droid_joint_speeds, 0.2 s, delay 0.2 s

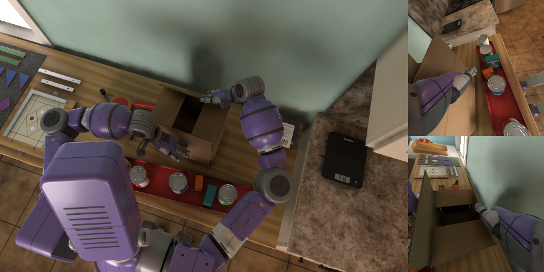R joints 110 33 -74 71 101 -87 -3, 542 -113 311, -37 -5 -93, 62 73 -29, 29, tips 56 104 74, 25 142 99, 4 153 102, -18 145 97. L joints 99 38 -73 121 89 -87 17, 352 50 238, -24 30 -92, -35 86 37, 28, tips 56 -104 74, 27 -144 97, 4 -151 105, -17 -145 98. Torso joints 480. Base. Camera 134 -188 1219, 33 10 -94, 31 -95 1

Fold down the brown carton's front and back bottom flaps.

[-0.12, 0.11, -0.03, 0.31, -0.18, 0.12, -0.33, 0.68, 0.000, 0.000, 0.000, 0.006, 0.000, -0.007, 0.000, 0.000, 0.000, 0.000, 0.000, 0.000, 0.00, 0.00, 0.00, 0.00, 0.00, 0.00, 0.00, 0.70, 0.000, 0.000, 0.000, 0.000, 0.000, 0.000, 0.000, 0.000, 0.000, 0.000, 0.000, 0.000, 0.000, 0.000, 0.000, 0.00]
